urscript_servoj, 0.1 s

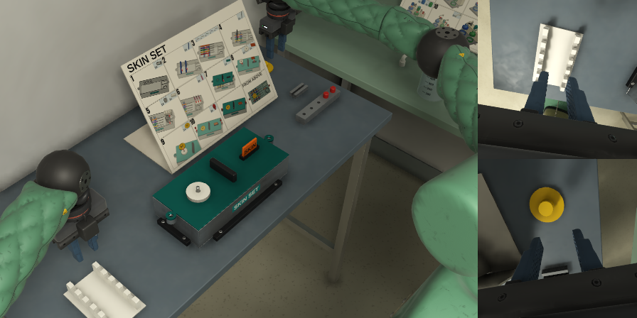R joints 89 36 -93 48 92 -87 1, 1032 -463 77, -1 1 -100, 19 -98 -1, 42. L joints 93 67 -88 121 -87 93 -114, 648 339 162, 0 0 -100, 19 -98 0, 26. Torso joints 645. Camera -66 519 1099, 56 -43 -71, -60 -80 1
servoj([1.5493, 0.6331, -1.6188, 0.8436, 1.6057, -1.5148, 0.0168]) # right
rq_move(158) # right
servoj([1.6166, 1.1637, -1.5370, 2.1186, -1.5237, 1.6226, -1.9947]) # left
rq_move(196) # left
set_torso([0.645])

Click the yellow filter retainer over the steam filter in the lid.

servoj([1.5294, 0.5472, -1.6260, 0.7049, 1.6065, -1.4882, -0.0352]) # right
servoj([1.6174, 1.1646, -1.5363, 2.1202, -1.5225, 1.6230, -1.9940]) # left
